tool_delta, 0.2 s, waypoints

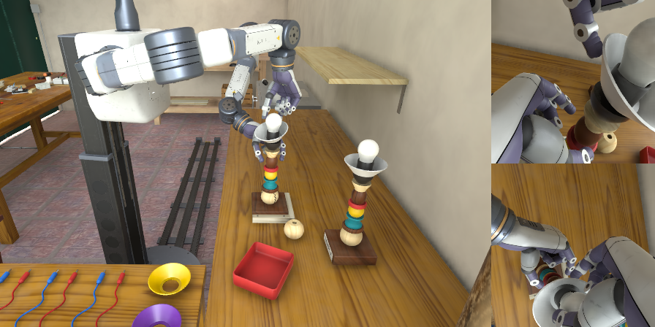R 76 285 866, -36 86 -35, 61 50 61, 26, tips 16 18 125, 14 76 126, 7 43 73, -10 40 63, -21 39 57. L 81 410 863, 14 57 -81, -99 0 -17, 29, tips 15 -17 124, 15 -79 126, 6 -44 74, -10 -41 66, -21 -39 59. Base. Camera 588, 0 45 89, 100 -1 0

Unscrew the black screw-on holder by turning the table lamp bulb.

R500499500499468445496t498503500i501496500m500500501r500500502l500500502 L500501500500500500502t500502500i500500500m500500500r500501499l500500500
